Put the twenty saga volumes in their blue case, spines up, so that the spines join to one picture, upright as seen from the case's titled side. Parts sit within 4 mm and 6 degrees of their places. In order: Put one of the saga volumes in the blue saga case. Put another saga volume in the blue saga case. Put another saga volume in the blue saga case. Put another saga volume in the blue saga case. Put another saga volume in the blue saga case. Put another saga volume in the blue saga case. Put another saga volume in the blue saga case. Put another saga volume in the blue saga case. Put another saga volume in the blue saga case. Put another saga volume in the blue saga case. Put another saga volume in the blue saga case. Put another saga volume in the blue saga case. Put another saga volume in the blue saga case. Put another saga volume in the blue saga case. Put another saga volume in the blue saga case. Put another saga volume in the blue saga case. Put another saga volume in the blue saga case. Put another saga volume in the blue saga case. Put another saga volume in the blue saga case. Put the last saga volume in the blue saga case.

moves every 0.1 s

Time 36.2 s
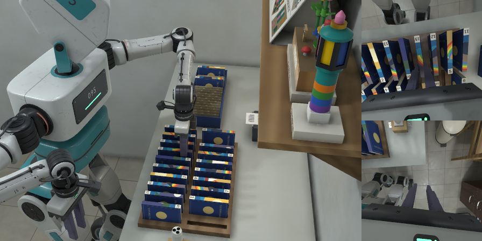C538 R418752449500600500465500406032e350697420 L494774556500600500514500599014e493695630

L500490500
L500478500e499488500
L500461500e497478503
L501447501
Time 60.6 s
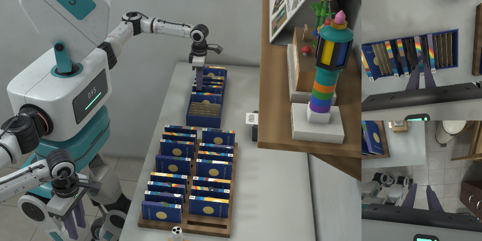C538 R419752449500600500465500406032e350697421 L511770658500600500486500401014e439702681

L500513500
L500507500500500500510
L500503500500500500509
hold
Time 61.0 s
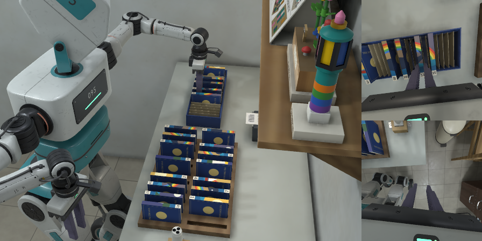C538 R418752449500600500465500406032e350697421 L511773658500600500486501401014e439701681

hold
hold
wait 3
L500498500
L500491498500501500500
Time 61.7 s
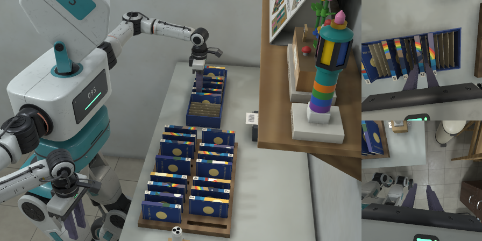C538 R418752449500600500465500406032e350697421 L511773658500600501486501401023e440701681

L499482495500503500509
L497474485500509500500
L495471473500516501500
L494480458500524501500
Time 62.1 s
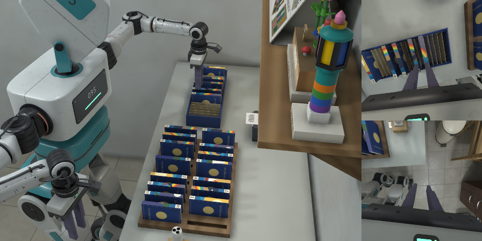C538 R418752449500600500465500406032e350697421 L510762651500600500472501404023e441701681

L492493447500530500500
L490499441500534500500
L489500438500535501500
L490500436499536501500
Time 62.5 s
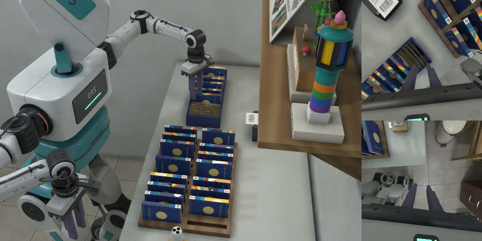C538 R418752449500600500465500406032e350697420 L506760627500600501430501428032e451698677

L490500436499536500500e536488479
L489500436499536500500e539485474
L490500437499536500500e541485468
L490500437499536500500e541486462
